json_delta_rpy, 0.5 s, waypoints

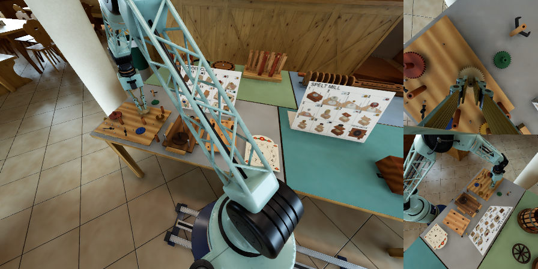R 931 158 53, 1 0 -100, -2 -100 0, 17. Base. Head -30 50. Camera 46 172 671, 55 -32 -77, -50 -87 0

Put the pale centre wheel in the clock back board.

{"arm": {"position": {"x": -7.0, "y": -3.4, "z": 25.8}, "rotation": {"roll": 0.0, "pitch": -0.1, "yaw": 0.0}, "grip": 0.05}}
